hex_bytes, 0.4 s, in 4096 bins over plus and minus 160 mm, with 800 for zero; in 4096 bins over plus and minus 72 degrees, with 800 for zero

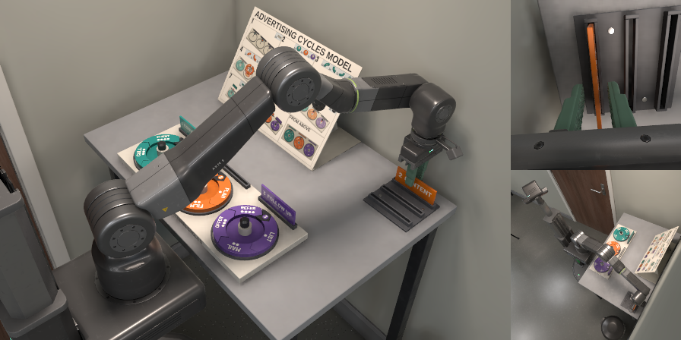R 393 982 1026, 0 100 0, -77 0 -63, 26. Base. Camera 1040, 0 68 73, 100 0 0

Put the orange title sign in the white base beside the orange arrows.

7FC807833800800800C40800800800
